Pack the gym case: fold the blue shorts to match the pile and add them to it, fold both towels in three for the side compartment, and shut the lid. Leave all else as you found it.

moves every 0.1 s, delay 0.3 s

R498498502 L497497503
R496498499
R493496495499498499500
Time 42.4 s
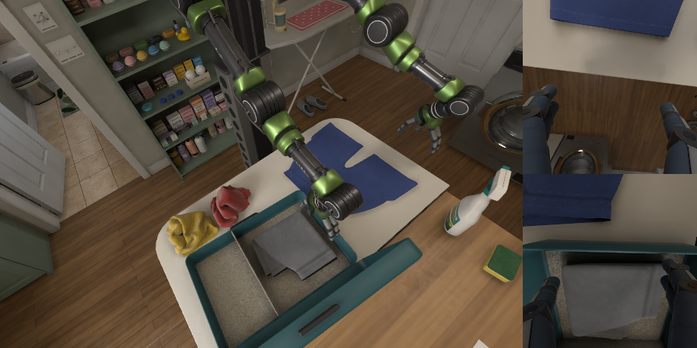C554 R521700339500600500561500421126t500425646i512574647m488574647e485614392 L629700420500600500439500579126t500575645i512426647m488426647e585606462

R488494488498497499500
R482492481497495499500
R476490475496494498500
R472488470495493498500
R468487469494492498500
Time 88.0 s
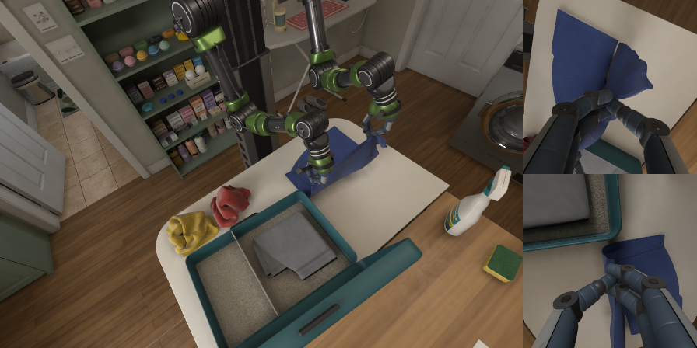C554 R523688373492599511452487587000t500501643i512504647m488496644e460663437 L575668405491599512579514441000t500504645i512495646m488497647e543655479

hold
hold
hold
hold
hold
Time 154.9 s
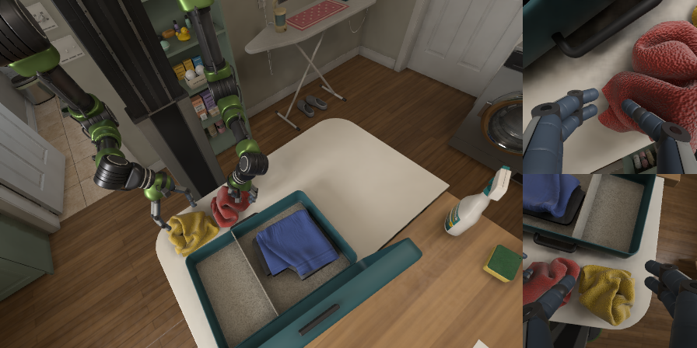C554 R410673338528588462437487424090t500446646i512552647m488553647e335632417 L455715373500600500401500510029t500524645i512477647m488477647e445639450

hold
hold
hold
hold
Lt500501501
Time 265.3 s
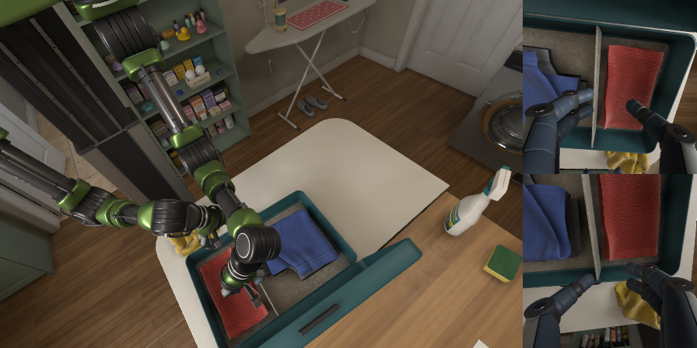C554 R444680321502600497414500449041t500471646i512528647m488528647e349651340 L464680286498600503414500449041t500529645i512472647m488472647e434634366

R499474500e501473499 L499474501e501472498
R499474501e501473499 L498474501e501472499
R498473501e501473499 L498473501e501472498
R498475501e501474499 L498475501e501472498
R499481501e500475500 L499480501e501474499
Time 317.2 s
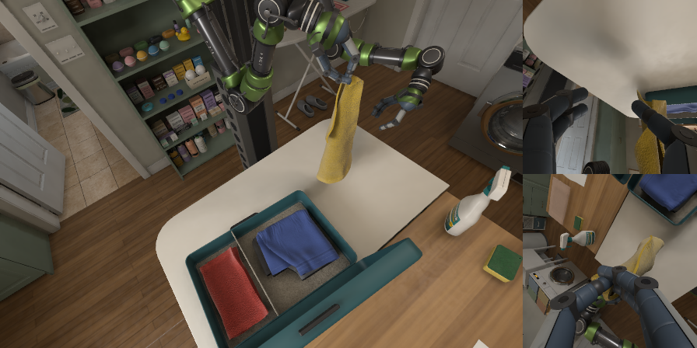C554 R539596384543587477416548524000t500498644i512494644m488503647e468632427 L589675426436577498503500400056t500537645i512464647m488464647e555633497

hold
hold
hold
hold
hold
hold
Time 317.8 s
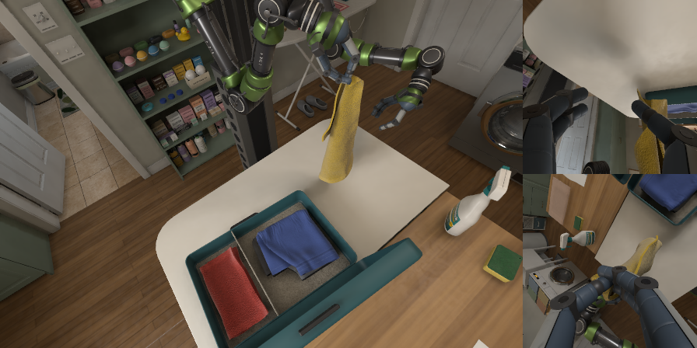C554 R539596384543587477416548524000t500498644i512494644m488503647e468632427 L589675426436577498503500400056t500537645i512464647m488464647e555633497

hold
hold
hold
hold
hold
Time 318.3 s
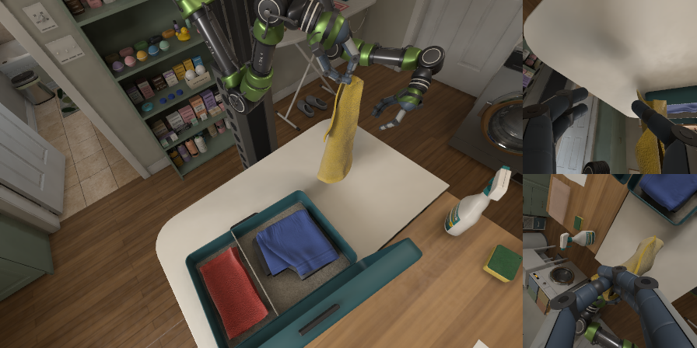C554 R539596384543587477416548524000t500498644i512494644m488503647e468632427 L589675426436577498503500400056t500537645i512464647m488464647e555633497

L497501498500499500500t500498500i500502500m500502500
L495503495499498501500t500497500i500503500m500503500
L491505491499496502500t500488498i500509499m500509499
L488507487498494503500t500496499i500503499m500503499
L485509484498493503500t500488497i500510498m500510498
L484510482497491503500t500504501i500498500m500498500
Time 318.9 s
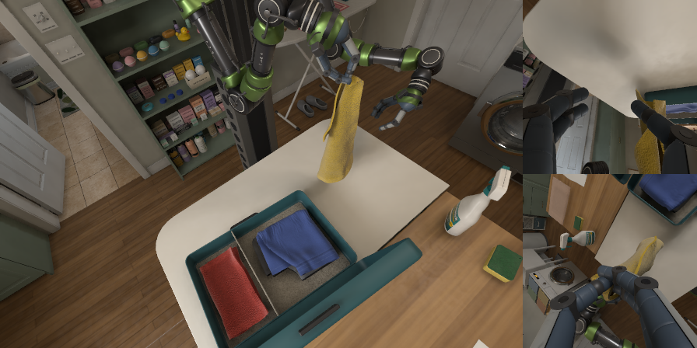C554 R539596384543587477416548524000t500498644i512494644m488503647e468632427 L588676424435576496505499400049t500533645i512467647m488467647e555633497

L483510480497491503500
L481511480497490504500i500495501
L481511480497491504500
L481510480496490504500
L481509480496491503500
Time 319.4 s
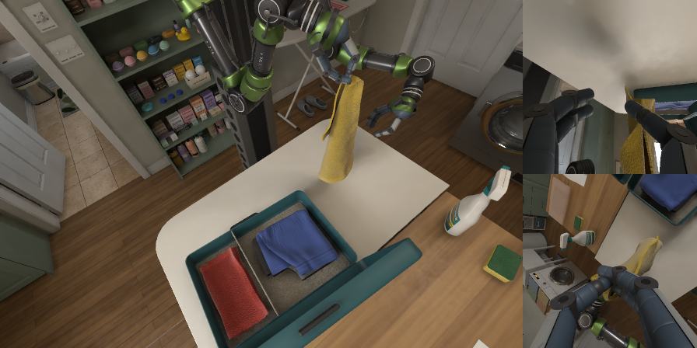C554 R539596384543587477416548524000t500498644i512494644m488503647e468632427 L582680417432572487516497401044t500531645i512470646m488470646e550634498

L481509481497490503500
L480508480497491503500
L480508480497491502500
L480508480497492501500
L480508480497492501500
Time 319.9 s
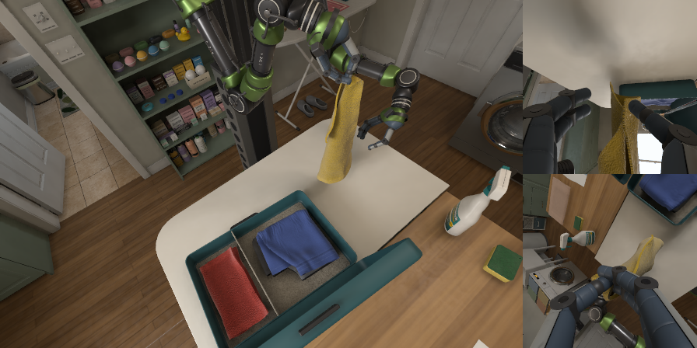C554 R539596384543587477416548524000t500498644i512494644m488503647e468632427 L573685406431567472532494405048t500533645i512468646m488468646e545636500

L479507481497492501500
L478506481497492501500
L478504481498493501500
L479503481
L480502482499497500500
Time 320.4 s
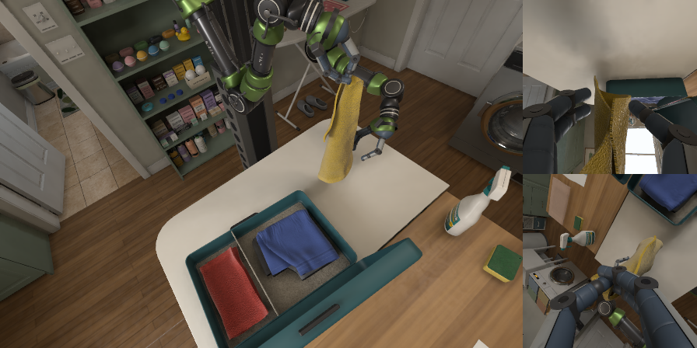C554 R539596384543587477416548524000t500498644i512494644m488503647e468632427 L565688398433565463542491410048t500533645i512468646m488468646e540637501

L482501484
L485501488499498499500
L489500492
L493499496
hold
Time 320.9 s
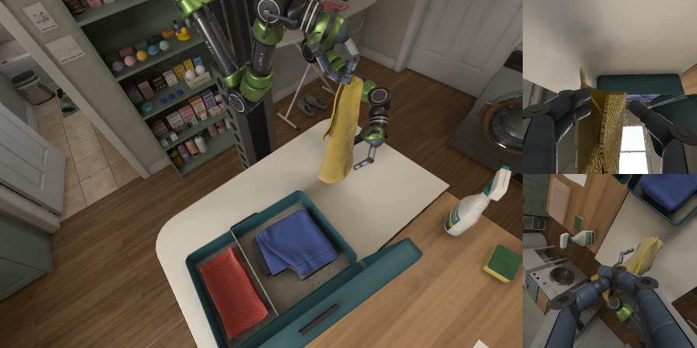C554 R538596384543587477416548524000t500498644i512494644m488503647e468632427 L556690390435564458547490412048t500533645i512468646m488468646e538637500

hold
hold
hold
hold
hold
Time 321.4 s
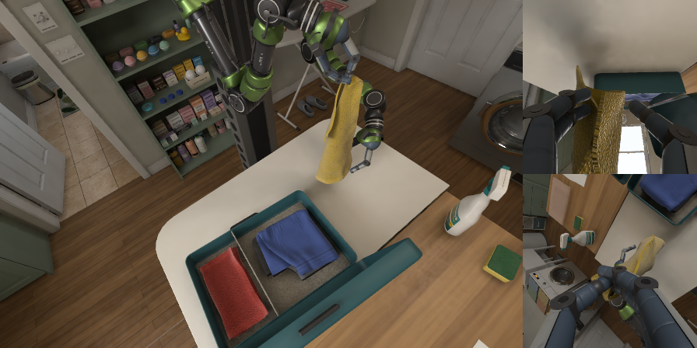C554 R538596384543587477416548524000t500498644i512494644m488503647e468632427 L554690388436564457548489413048t500533645i512468646m488468646e538637500

hold
hold
hold
hold
hold
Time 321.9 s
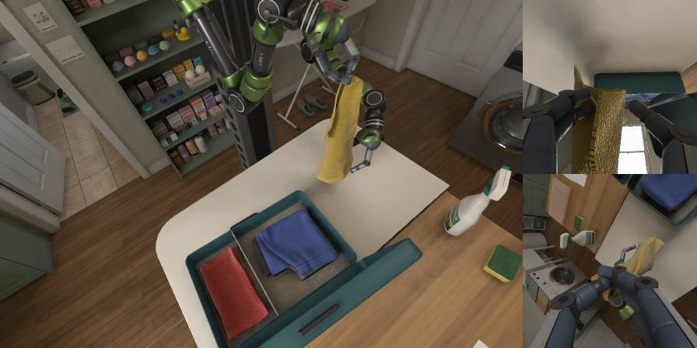C554 R538596384543587477416548524000t500498644i512494644m488503647e468632427 L554690388436564457548489413048t500533645i512468646m488468646e538637500

L498499501t500495500i500505500m500504500
L497499501
L495499502m500504500
L495499502t500495500i500504500m500504500
Lt500495500i500504500m500504500
Li500504500m500504500
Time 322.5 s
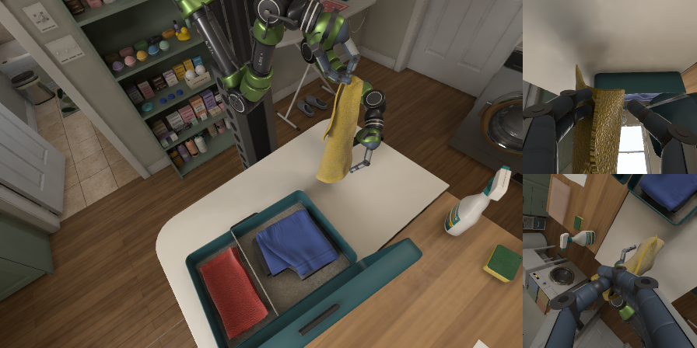C554 R539596384543587477416548524000t500498644i512494644m488503647e468632427 L553690388436564457548489413040t500529645i512472646m488472646e537637501

Lt500495500i500504500m500504500
Lt500496500i500504500m500504500
Lt500496500i500504500m500504500
Lt500496500i500504500m500504500
Lt500496500i500504500m500504500
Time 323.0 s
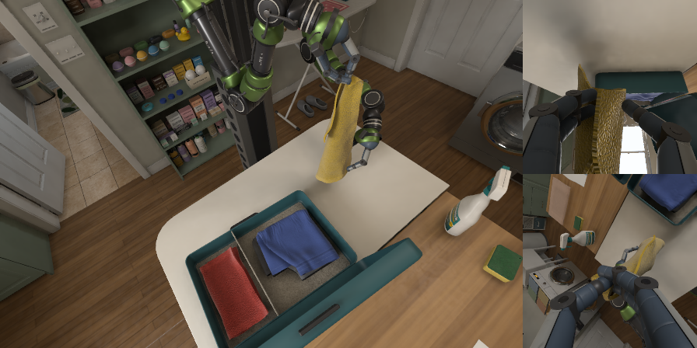C554 R538596384543587477416548524000t500498644i512494644m488503647e468632427 L552690389436564457548489413028t500522645i512478646m488477646e537638501

Lt500496500i500504500m500504500
Lt500496500i500504500m500504500
Lt500496500i500504500m500504500
Lt500496500i500504500m500504500
Lt500496500i500504500m500504500
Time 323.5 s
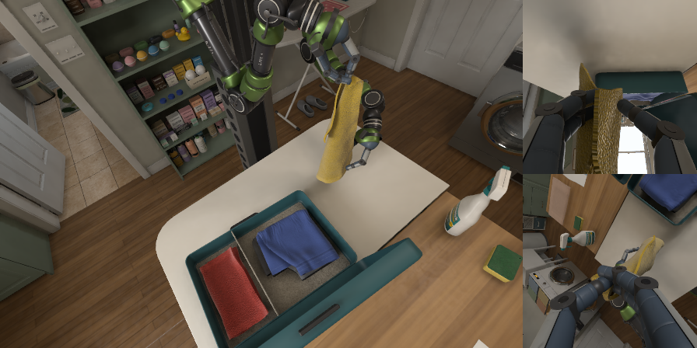C554 R538596384543587477416548524000t500498644i512494644m488503647e468632427 L552690389436564457548489413018t500517645i512482646m488482646e537638501

Lt500496500i500504500m500504500
Lt500496500i500504500m500504500
Lt500495500i500504500m500504500
Lt500495500i500504500m500504500
Lt500495500i500504500m500504500
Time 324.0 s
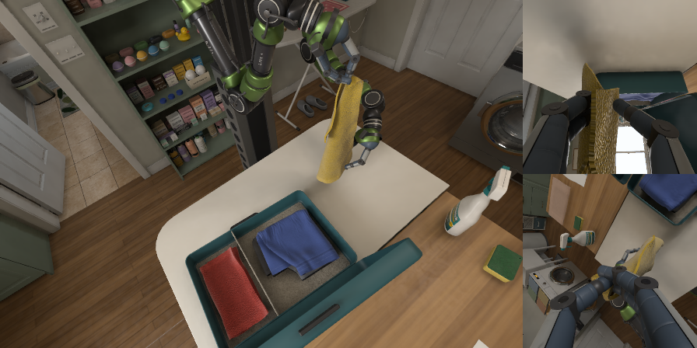C554 R538596384543587477416548524000t500498644i512494644m488503647e468632427 L552690389436564457548489413007t500511645i512488646m488487646e537638501

Lt500494500i500505500m500505500
Lt500496500i500506500m500506500
Lt500498499i500507499m500507499
Li500508498m500508498
Lt500498498i500509498m500509498
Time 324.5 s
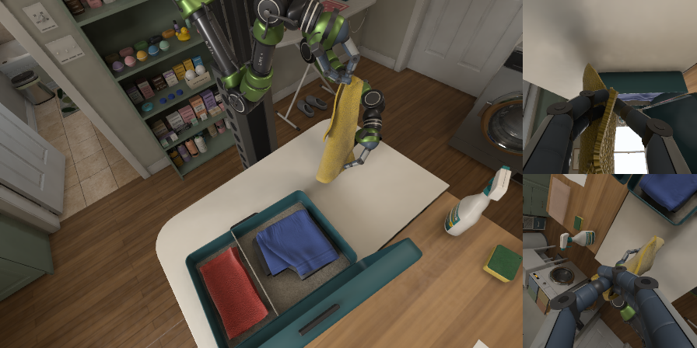C554 R538596384543587477416548524000t500498644i512494644m488504647e468632427 L552690389436564457548489413001t500508647i512490648m488489648e537638501

hold
Lt500495498i500505498m500506498
Lt500482492i500512494m500512494
Lt500470483i500522488m500521488
Lt500463475i500529482m500528483
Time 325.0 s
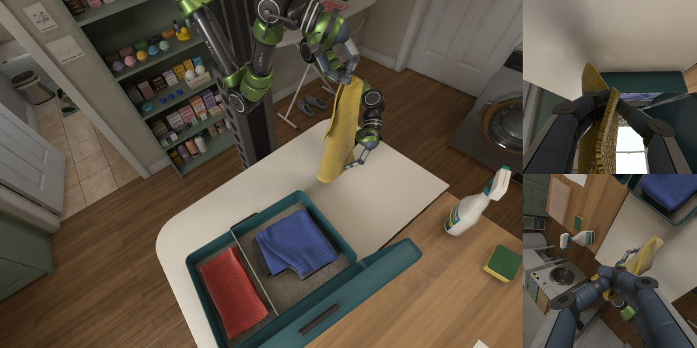C554 R538596384543587477416548524000t500498644i512494644m488504647e468632427 L552690389436564457548489413001t500512647i512494648m488493648e537638501

hold
hold
hold
hold
hold
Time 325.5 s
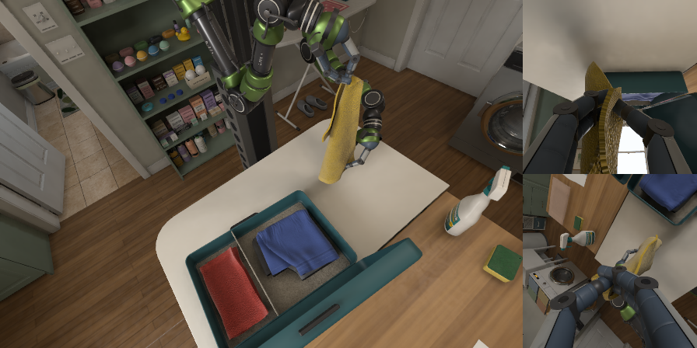C554 R538596384543587477416548524000t500498644i512494644m488504647e468632427 L552690389436564457548489413000t500509646i512495648m488495647e537638501

hold
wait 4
R497500501 L501497505500500499500
R494500501501501501500 L504496509501500498500
R490500500 L507494515502501496500
R487501500501500502500 L509492520502501494500
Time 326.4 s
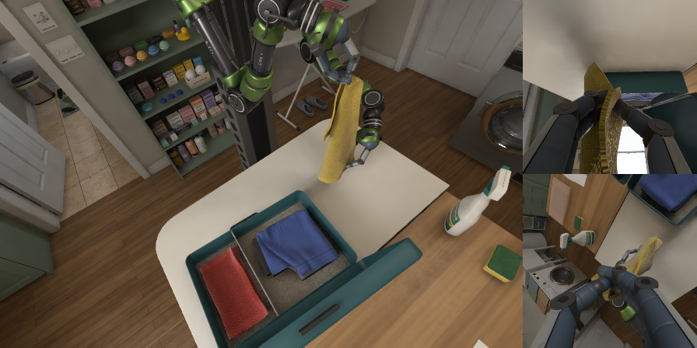C554 R538596384543587477416548524000t500498644i512494644m488504647e468632427 L552690389436564457548489413000t500509646i512495648m488495647e537638502

R485502500502500502500 L512489525502502493500
R483503499502500503500 L514487528503502492500
R483503499502500503500 L514487529504503491500
R483503500502500503500 L514486529504503491500
R484504500502500503500 L513486528503503491500
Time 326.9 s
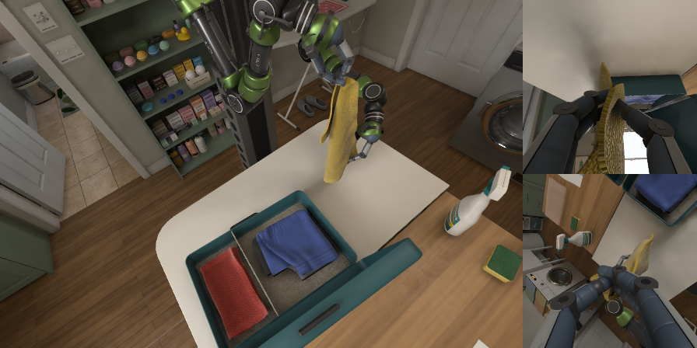C554 R534597384541589479415546525000t500498644i512494644m488503647e466632427 L557687396441569459546487412000t500509646i512495648m488495647e534639507

R485504501502500503500 L512485527503503491500
R485505501502501503500 L511485526503503490500
R486504501501501503500 L511484525503502489500
R487505501500501503500 L510483524502502488500
R487505501500501503500 L509483523502502488500
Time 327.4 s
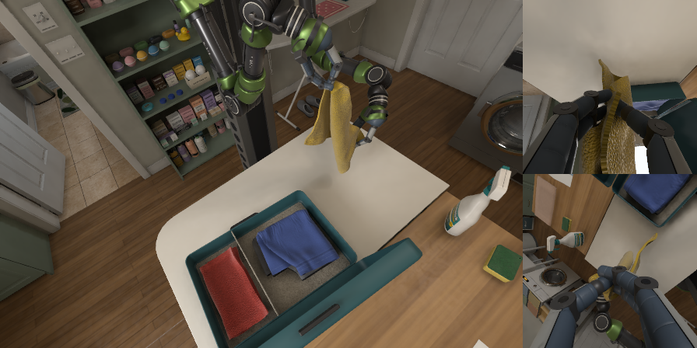C554 R527599383537591482413541527000t500498644i512494644m488503647e464633426 L563681408450579465540486409000t500509646i512495648m488495647e531639513

R487506501500501503500 L509482522501502488500
R488507502 L508482522502502488500
R488508502500501502500 L508482522502502488500
R489509503500501503500 L508482522502502488500
R489510503500501503500 L508481523502502489500
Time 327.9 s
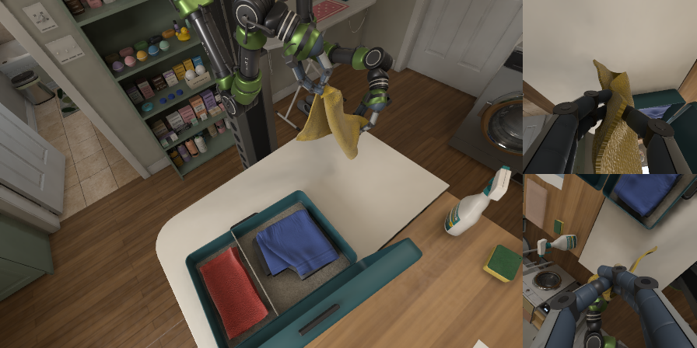C554 R521602383533593482412537528000t500498644i512494644m488503647e461634427 L569674419464588468534481408000t500509646i512495648m488495647e527640518

R490512503500501504500 L508481524503503489500
R489516504501501504500 L508481525504503489500
R489519505501502505500 L508481526505503489500
R488524506502502505500 L508481527505503489500
R489527507502502506500 L508480527505503489500
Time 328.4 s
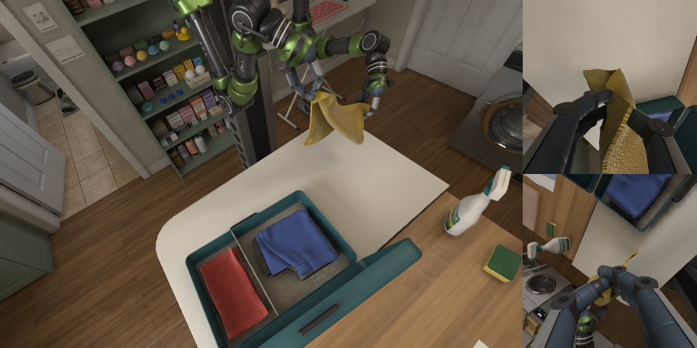C554 R517607384528594482410533530000t500498644i512494644m488503647e457636431 L573666428479594472527478406000t500509646i512495648m488495647e523639522

R489530508502502506500 L507481526505503490500
R491530508502502506500 L505482525505502490500
R492530508502502505500 L504483523505502491500
R493530509502501505500 L503484522504502492500
R494531509502501504500 L503484521503502493500
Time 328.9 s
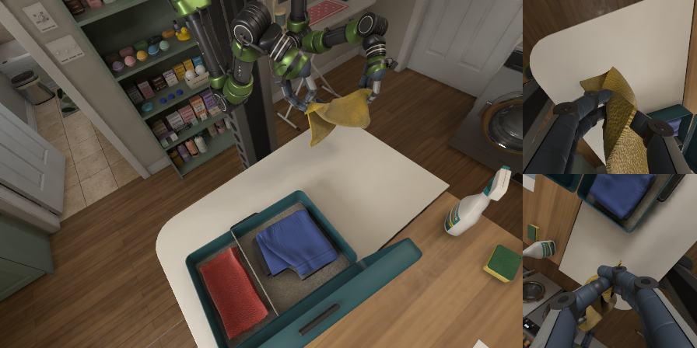C554 R512618387520597484409524533000t500498644i512494644m488503647e450638440 L578658440494598480520481404000t500508646i512495648m488495647e520639525

R495531510502501504500 L502485521503502494500
R496532510502502504500 L502486520503501494500
R496532510502502504500 L501487518502501495500
R497531510502501504500 L500488516502501495500t500466477
R498527509502501503500 L499490514502501495500
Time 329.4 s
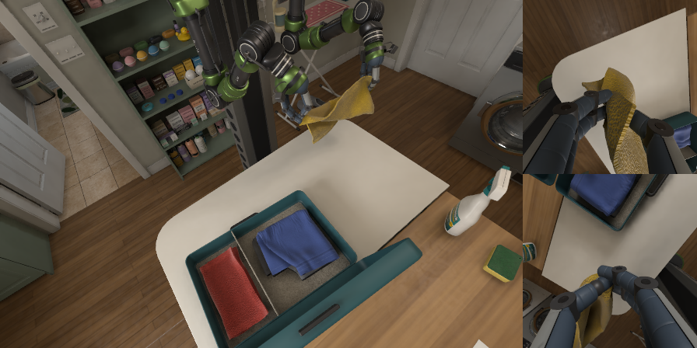C554 R510632391513598487408517536000t500498644i512494644m488503647e441640449 L580651449505599485515484402000t500508646i512495648m488495646e518639527

R499522508 L499492511502501496500
R498516506501501501500 L499494508
R499509504501500501500 L499496505501501499500
hold
hold
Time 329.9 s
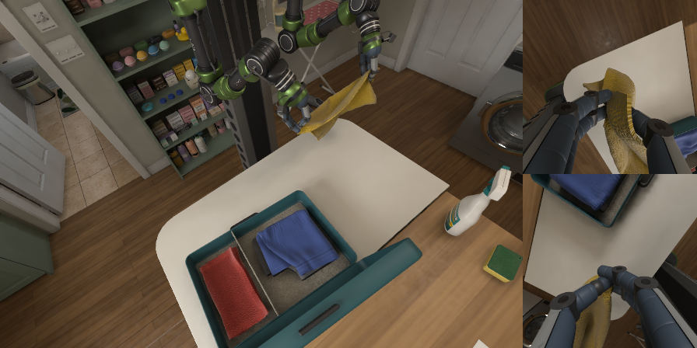C554 R509645395508599490408511538000t500498644i512494644m488503647e435639455 L580646456512598487513486402000t500508646i512495648m488495646e515638529

L500500500
hold
hold
L499499501
hold
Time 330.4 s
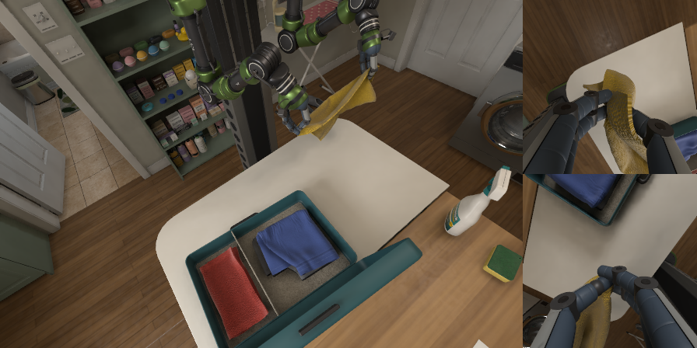C554 R509646395507599490408510538000t500498644i512494644m488503647e435639455 L580646456512598488512486402000t500508646i512495648m488495646e515638528

hold
hold
hold
hold
hold
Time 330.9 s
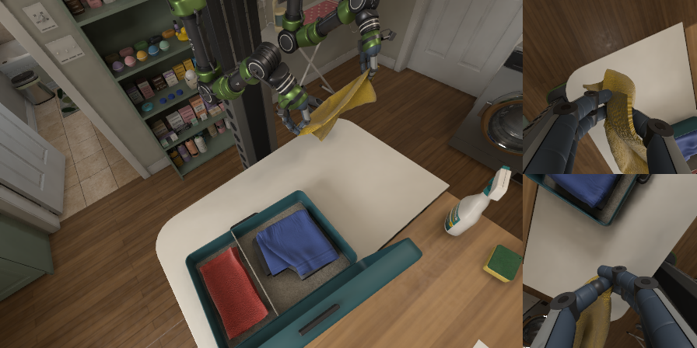C554 R509646395507599490408510538000t500498644i512494644m488503647e435639455 L580646456512598488512486402000t500508646i512495648m488495646e516638528

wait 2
Lt500467480m500507495
Lm500489499
hold
Lm500487500
Lm500485501
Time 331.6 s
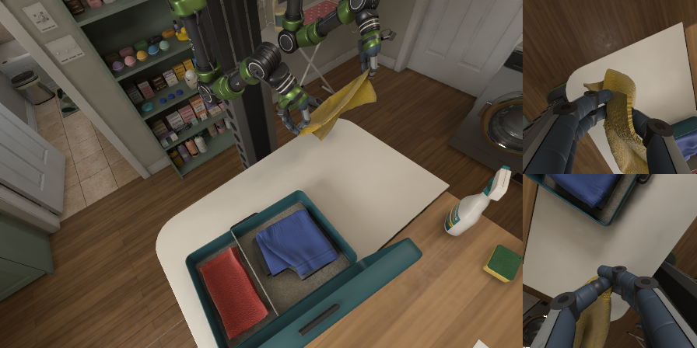C554 R509646395507599490408510538000t500498644i512494644m488503647e435639455 L580646456512598488512486402000t500507645i512494648m488491646e516638528

Lm500486501
Lm500490500
hold
hold
hold
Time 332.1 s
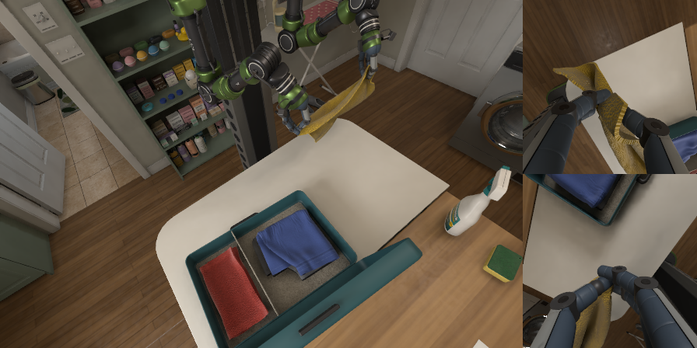C554 R509646395507599490408510538000t500498644i512494644m488503647e435639455 L580646456512598488512486402004t500503644i512493648m488471647e516638528

hold
hold
hold
hold
hold
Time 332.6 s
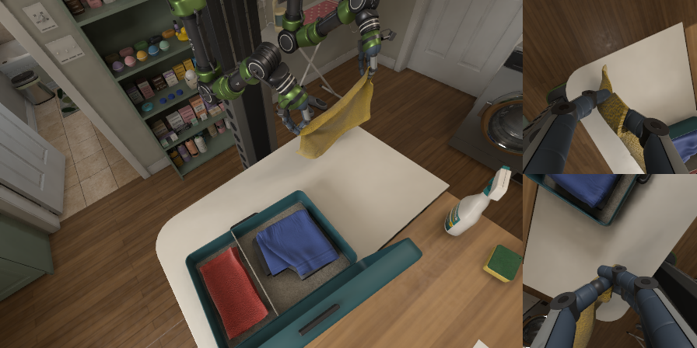C554 R509646395507599490408510538000t500498644i512494644m488503647e435639455 L580646456512598488512486402005t500503644i512492648m488469647e516638528

hold
hold
hold
hold
hold
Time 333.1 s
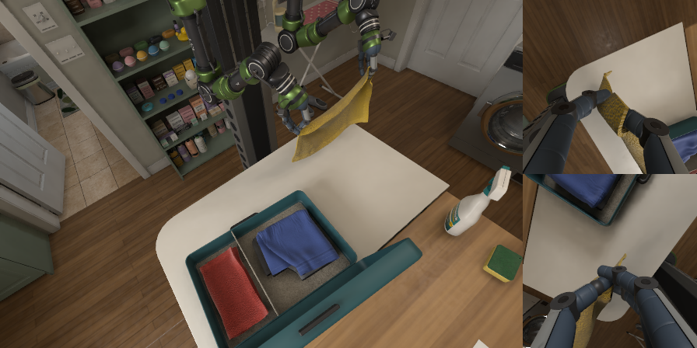C554 R509646395507599490408510538000t500498644i512494644m488503647e435639455 L580646456512598488512486402005t500503644i512492648m488469647e516638528

hold
hold
hold
hold
hold
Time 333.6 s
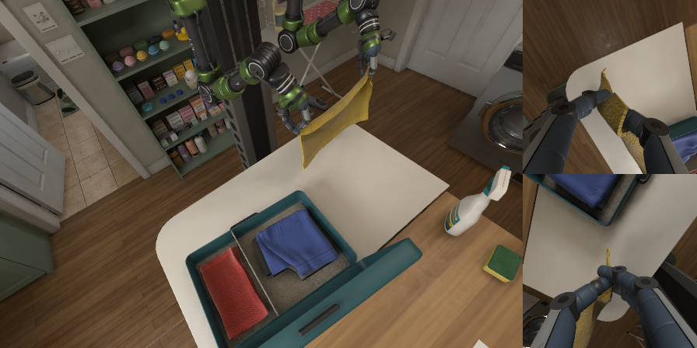C554 R509646395507599490408510538000t500498644i512494644m488503647e435639455 L580646456512598488512486402005t500503644i512492648m488469647e516638528

hold
hold
hold
hold
hold
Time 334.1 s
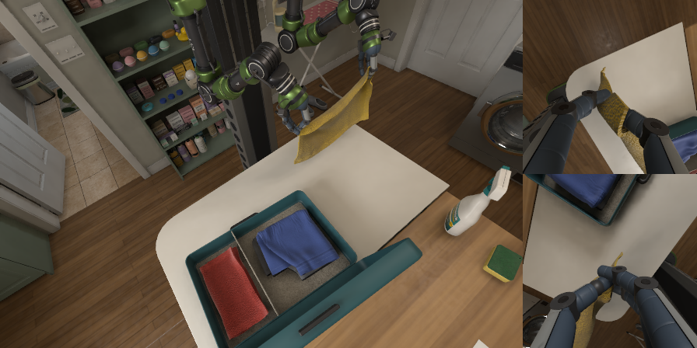C554 R509646395507599490408510538000t500498644i512494644m488503647e435639455 L580646456512598488512486402005t500503644i512492648m488469647e516638528

hold
hold
hold
hold
hold
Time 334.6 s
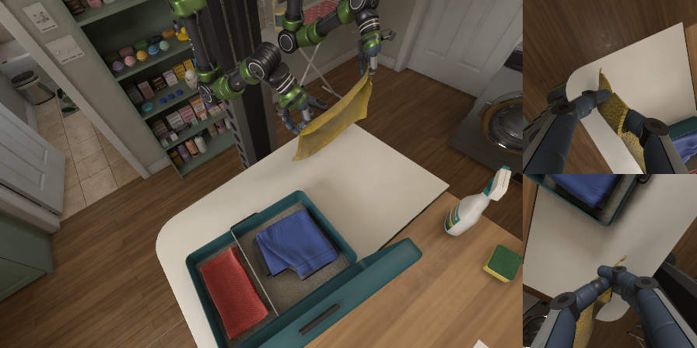C554 R509646395507599490408510538000t500498644i512494644m488503647e435639455 L580646456512598488512486402005t500503644i512492648m488469647e516638528

hold
hold
hold
hold
hold
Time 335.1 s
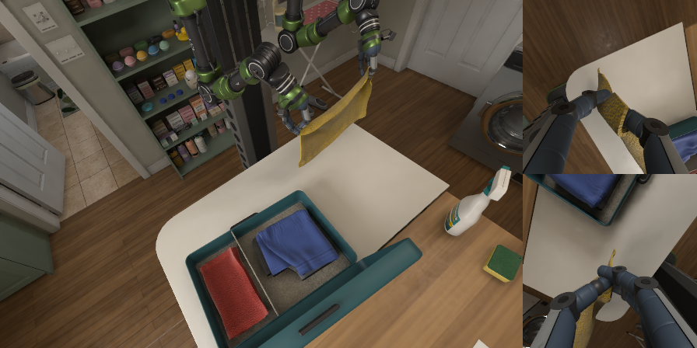C554 R509646395507599490408510538000t500498644i512494644m488503647e435639455 L580646456512598488512486402005t500503644i512492648m488469647e516638528

hold
hold
hold
hold
hold
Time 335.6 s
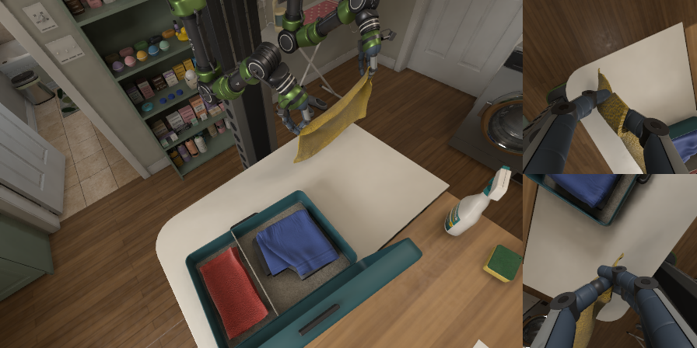C554 R509646395507599490408510538000t500498644i512494644m488503647e435639455 L580646456512598488512486402005t500503644i512492648m488469647e516638528

hold
hold
hold
hold
hold
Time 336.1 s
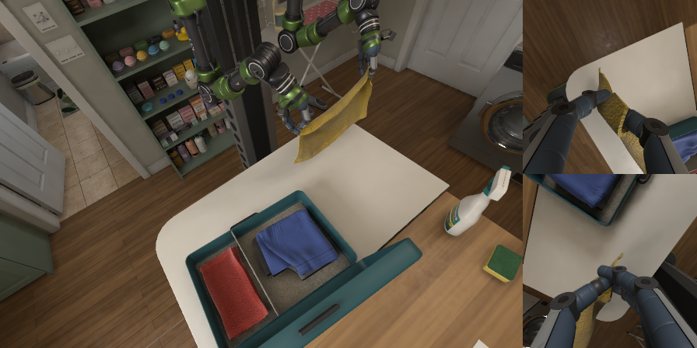C554 R509646395507599490408510538000t500498644i512494644m488503647e435639455 L580646456512598488512486402005t500503644i512492648m488469647e516638528

hold
hold
hold
hold
hold
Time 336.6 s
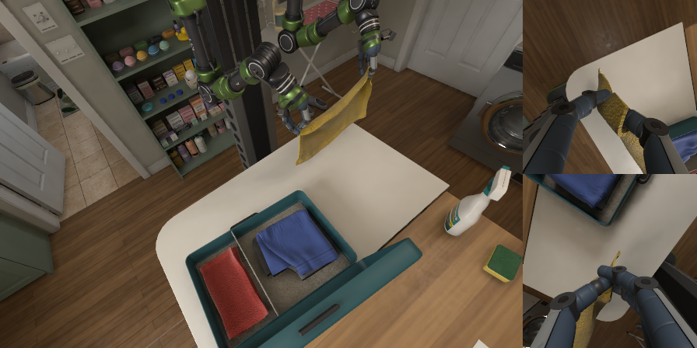C554 R509646395507599490408510538000t500498644i512494644m488503647e435639455 L580646456512598488512486402005t500503644i512492648m488469647e516638528

hold
hold
hold
hold
hold
hold
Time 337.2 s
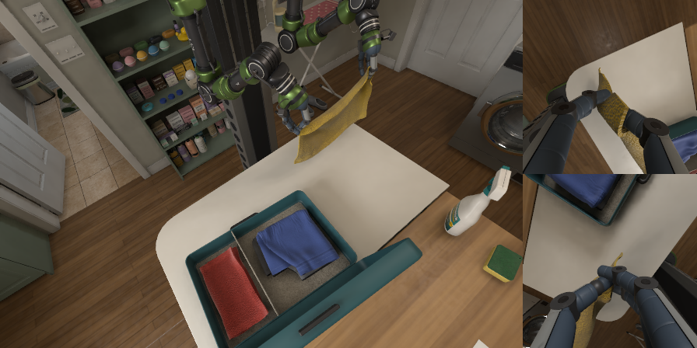C554 R509646395507599490408510538000t500498644i512494644m488503647e435639455 L580646456512598488512486402005t500503644i512492648m488469647e516638528

hold
Li500506495m500514500
Lm500520496
Li500508495m500520496
Li500515493m500520494
Li500517492m500519494
Lm500519494
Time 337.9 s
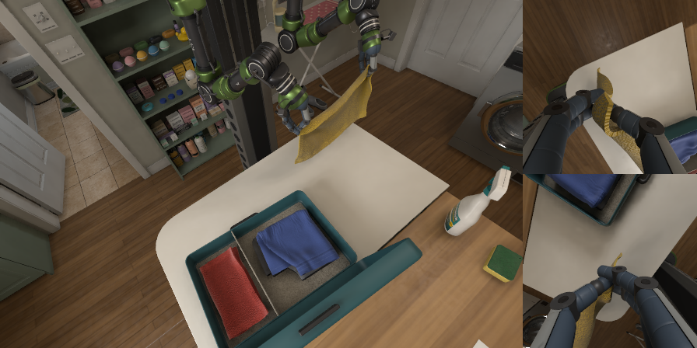C554 R509646395507599490408510538000t500498644i512494644m488503647e435639455 L580646456512598488512486402000t500492639i512484648m488479646e516638528

Li500518492m500520494
hold
hold
Lm500520493
Lm500521493
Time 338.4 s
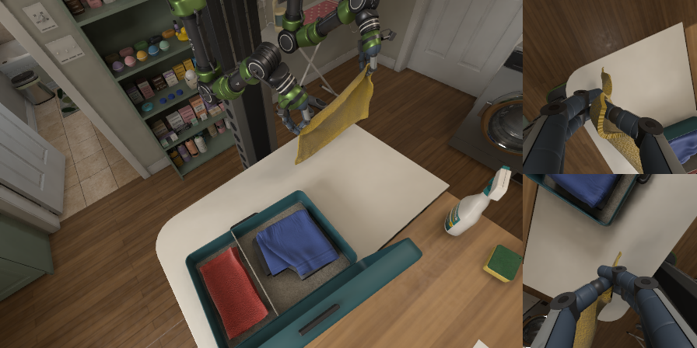C554 R509646395507599490408510538000t500498644i512494644m488503647e435639455 L580646456512598488512486402000t500492639i512484648m488481647e516638528

hold
hold
Lm500521492
hold
hold
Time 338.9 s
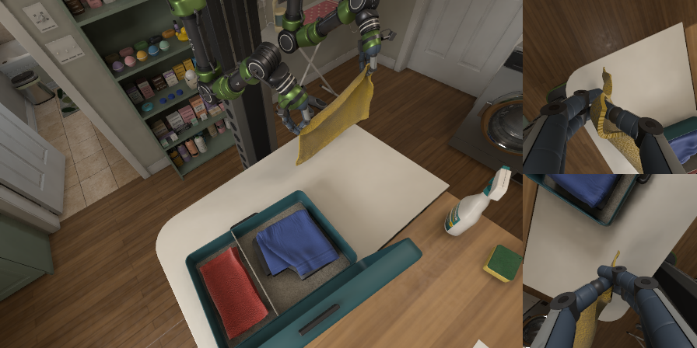C554 R509646395507599490408510538000t500498644i512494644m488503647e435639455 L580646456512598488512486402000t500492639i512484648m488481647e516638528

hold
hold
hold
hold
hold
